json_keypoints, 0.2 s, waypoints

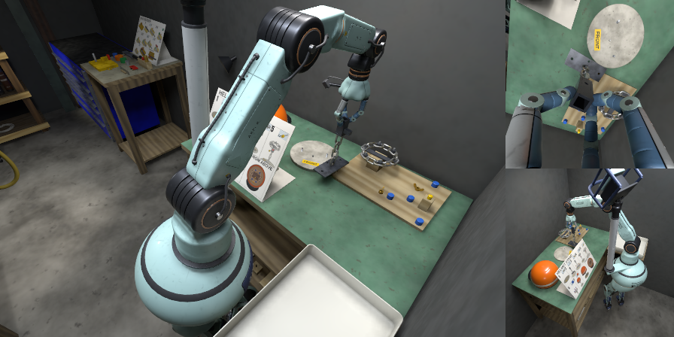R 389 423 265, -1 0 -100, 74 68 0, 14, tips 0 -31 145, 8 5 141, -1 4 144. Base. Camera 144 -386 738, -7 75 -66, 100 9 -1
{"arm": {"points": [390.1, 423.0, 385.2, 376.7, 411.8, 265.3, 401.9, 435.0, 265.2], "thumb": [0.0, -31.3, 145.3], "index": [8.3, 5.0, 141.3], "middle": [-1.5, 4.1, 144.5]}, "base": [0.0, 0.0, 0.000]}

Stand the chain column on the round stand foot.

{"arm": {"points": [380.9, 429.5, 389.2, 369.6, 416.2, 269.3, 390.7, 443.4, 269.2], "thumb": [0.0, -1.3, 130.3], "index": [-13.5, -7.7, 123.9], "middle": [19.6, -19.9, 120.4]}, "base": [0.1, 0.0, -0.001]}
